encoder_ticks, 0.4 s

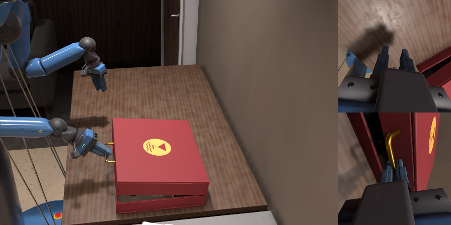R joints -6 -37 116 -11 -27 -77, 375 -202 132, 79 0 -61, 61 0 79, 9. L joints 3 -17 130 0 -102 45, 363 230 192, 20 1 -98, 73 -66 14, 26. Torso joints 812. Base. Camera 403 -1574 1172, 13 84 -53, 99 -15 1
1975,1629,3369,1923,1736,1176,9,2082,1857,3530,2048,891,2565,26,812,0,0,2048

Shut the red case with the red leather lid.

1974,1630,3364,1923,1740,1181,7,2082,1856,3530,2048,891,2564,26,812,0,0,2048
